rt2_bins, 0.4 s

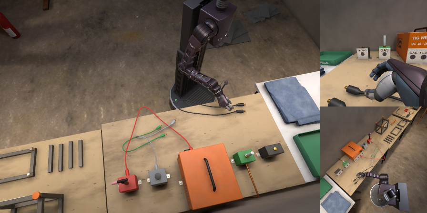R 456 -213 934, 54 48 -69, 75 -64 15, 29, tips 12 18 105, 20 60 105, 5 60 105, -8 33 55, -18 33 50. Base. Camera 593 -932 2123, -35 27 -90, 66 75 -3

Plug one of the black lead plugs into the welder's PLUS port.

0 163 155 98 128 128 128 163 128 128 128 128 128 128 128 128 128 128 128 128 128 128 128 128 128 128
